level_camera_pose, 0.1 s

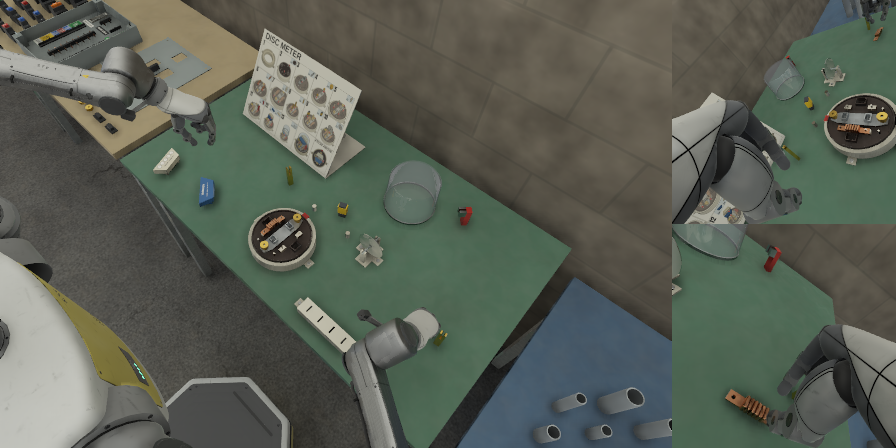R 185 979 308, 0 100 0, 78 0 62, 9, tips 16 32 134, 17 68 135, 7 47 80, -11 43 71. L -335 769 736, 1 100 1, -100 1 -9, 12, tips 15 -30 134, 16 -71 136, 7 -47 80, -11 -43 71. Base. Camera 1044, 0 84 54, 100 -1 0
R546745327500600500578500562009t500500500i500500500m500500500r500500500 L416692434501600501400501491012t500500500i500500500m500500500r500500500 B500500500

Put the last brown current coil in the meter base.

R546749328500600500579500561012t499498501i500503501r500500501 L409685439500600500402500478012t499501500
